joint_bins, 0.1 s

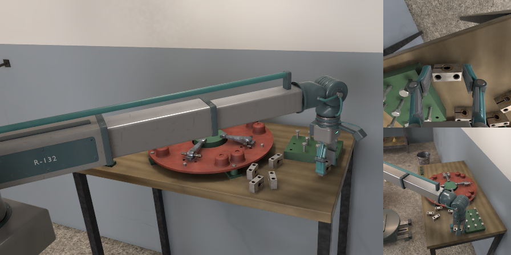R joints 44 89 236 220 0 -89 -118, 710 -636 847, 0 0 -100, -96 27 0, 55. Torso joints 597. Camera -374 -805 1468, 80 44 -41, 44 -89 -9

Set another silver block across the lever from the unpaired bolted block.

128 128 128 128 128 128 128 100 128
